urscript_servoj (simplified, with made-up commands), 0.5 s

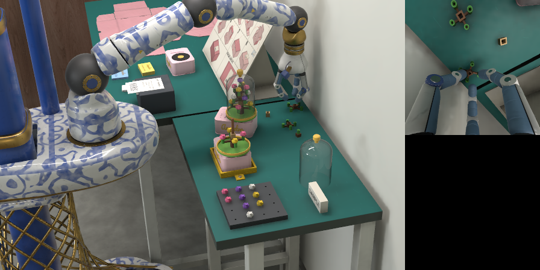R joints -10 64 9 51 -8 66 -99, 665 155 47, -1 1 -100, -45 89 1, 27, tips 0 -21 147, 19 10 147, -19 11 147. Torso joints 524. Base. Camera 89 -1597 1053, 14 84 -53, 98 -19 -5
servoj([-0.1816, 1.1119, 0.1570, 0.8983, -0.1466, 1.1464, -1.7204])
rq_move(207)
set_thumb([0.000, -0.021, 0.147])
set_index([0.019, 0.010, 0.147])
set_middle([-0.019, 0.011, 0.147])
set_torso([0.524])
set_base([0.000, 0.000, 0.0000])

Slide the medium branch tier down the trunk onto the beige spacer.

servoj([-0.1824, 1.1370, 0.1543, 0.8928, -0.1472, 1.1244, -1.7118])
set_index([0.019, 0.010, 0.146])
